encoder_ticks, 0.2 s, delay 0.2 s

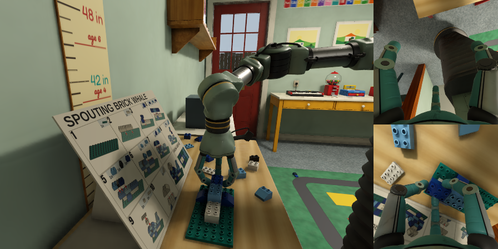R joints 87 16 -106 66 -117 96 126, 586 -133 45, -6 -11 -99, 25 96 -12, 33, tips 0 -25 146, 22 10 146, -22 11 145. L joints 106 31 -71 124 -111 130 -33, 345 113 325, 0 0 -100, 10 -100 0, 142, tips 0 82 147, 71 -41 147, -71 -41 147. Torso joints 322. Base. Camera 676 350 334, -1 -96 -27, -100 1 0
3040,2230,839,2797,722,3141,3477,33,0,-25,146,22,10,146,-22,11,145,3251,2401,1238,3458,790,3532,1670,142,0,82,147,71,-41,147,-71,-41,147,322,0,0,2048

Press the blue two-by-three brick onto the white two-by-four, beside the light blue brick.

3043,2230,838,2800,722,3145,3478,45,0,-32,146,28,16,146,-28,15,146,3251,2401,1239,3460,791,3533,1672,142,0,82,147,71,-41,147,-71,-41,147,322,0,0,2048
